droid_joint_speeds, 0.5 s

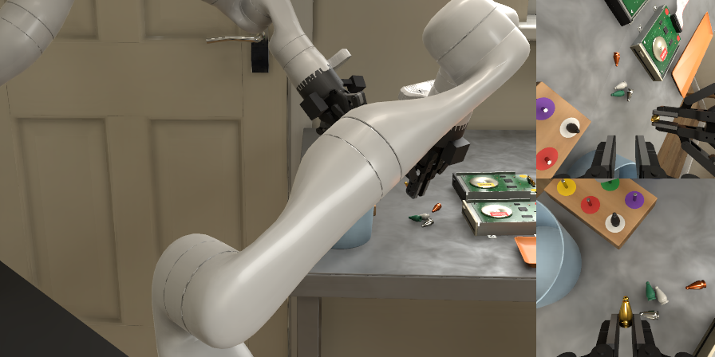R joints -2 64 -51 48 28 70 56, 702 -67 91, 3 35 -94, 100 -7 1, 10. L joints -4 49 -20 71 -34 48 9, 698 63 132, 18 -67 -72, 1 -73 68, 17. Camera -395 -948 633, 61 71 -36, 75 -66 -1

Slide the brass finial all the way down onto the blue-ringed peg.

[-0.24, 0.21, -0.38, 0.15, -0.29, -0.33, 0.35, 0.92, 0.02, -0.02, 0.01, -0.03, 0.01, 0.03, -0.04, 0.80]
